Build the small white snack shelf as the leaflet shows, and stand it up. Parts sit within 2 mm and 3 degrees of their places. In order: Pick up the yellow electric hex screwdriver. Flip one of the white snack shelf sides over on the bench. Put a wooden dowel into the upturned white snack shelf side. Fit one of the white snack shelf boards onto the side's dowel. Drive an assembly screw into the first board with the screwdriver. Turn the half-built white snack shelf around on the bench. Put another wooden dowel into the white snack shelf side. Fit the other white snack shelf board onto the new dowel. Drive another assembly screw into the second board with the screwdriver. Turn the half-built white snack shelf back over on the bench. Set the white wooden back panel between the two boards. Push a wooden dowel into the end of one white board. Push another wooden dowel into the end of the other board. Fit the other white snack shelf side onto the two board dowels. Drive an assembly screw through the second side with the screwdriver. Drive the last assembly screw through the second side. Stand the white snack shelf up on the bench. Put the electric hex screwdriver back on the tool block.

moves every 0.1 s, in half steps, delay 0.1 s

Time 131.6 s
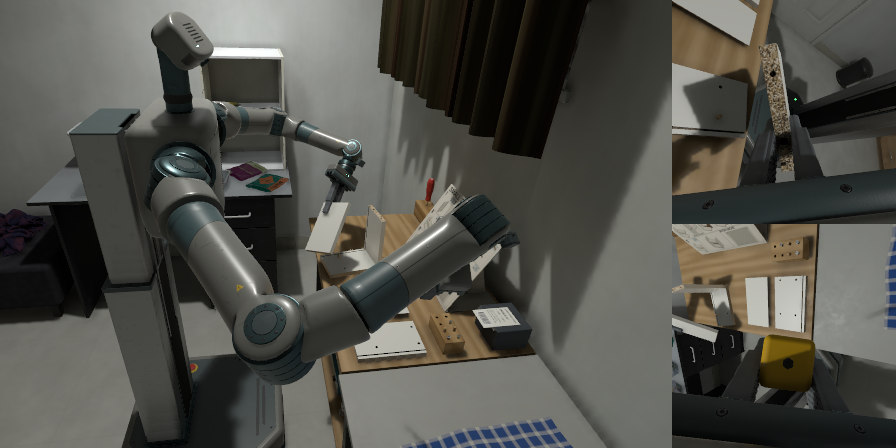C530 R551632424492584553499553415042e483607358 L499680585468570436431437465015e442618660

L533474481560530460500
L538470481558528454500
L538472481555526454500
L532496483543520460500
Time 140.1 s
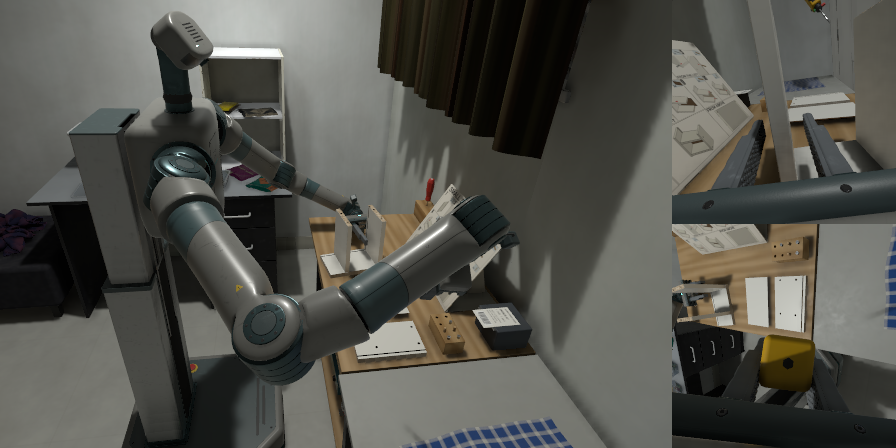C530 R551632424492584553499553415042e483607358 L543706581532500405405500468049e450662630

hold
hold
hold
L498498501500500500460
L498498501500500500460
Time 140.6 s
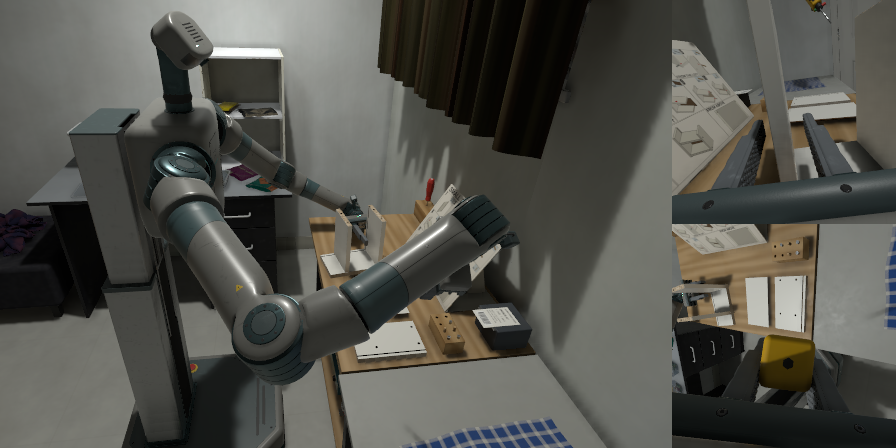C530 R551632424492584553499553415042e483607358 L543706581532500405405500468049e450662630

L497498500500500500460
hold
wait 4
L496494501
L490476500498502504500
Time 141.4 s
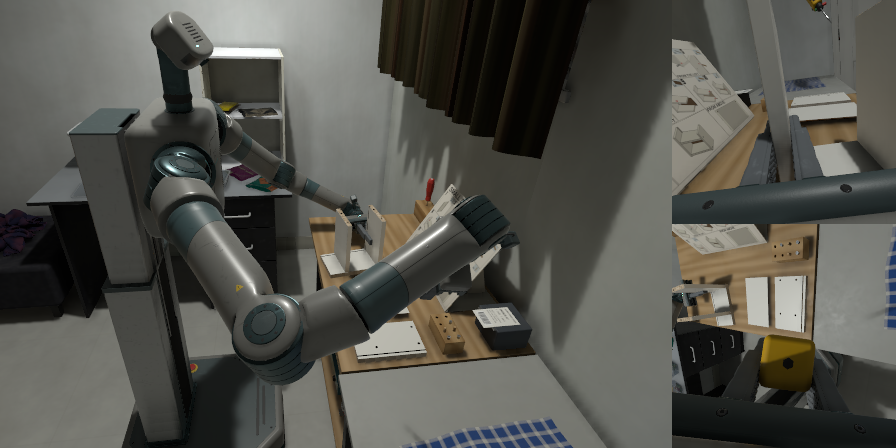C530 R551632424492584553499553415042e483607358 L543706581532500405405500468016e449662630

L482454498496504512500
L469446497490506531500
L458452496481506550500
L458468496478506562500
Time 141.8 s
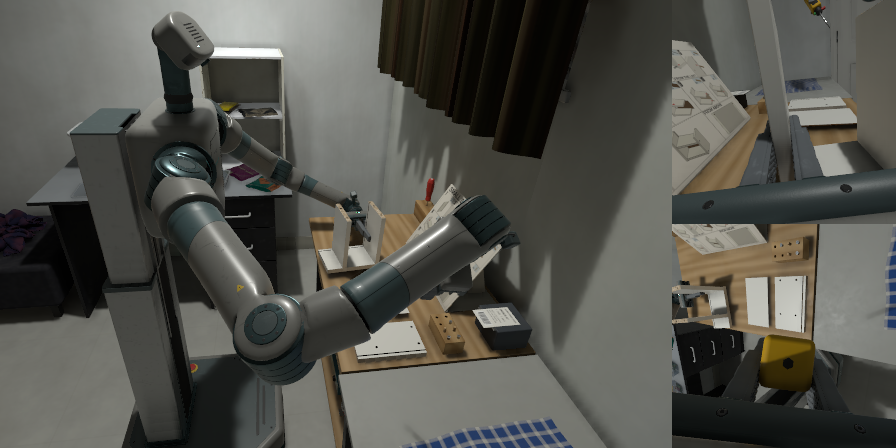C530 R551632424492584553499553415042e483607358 L541701581530502405405493470016e445659636

L466476497477504565500
L472480498478502567500
L476482497478502567500
L476484497480500568500
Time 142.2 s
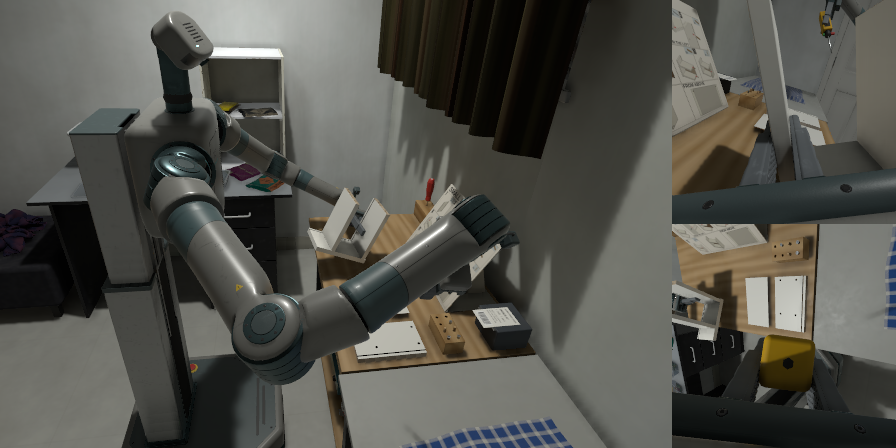C530 R551632424492584553499553415042e483607358 L534697580528501404417449476016e439655642

L477486499481500567500
L479486498480500565500e497478517
L480486499480500565500e500480514
L482486498478500567500e504480512
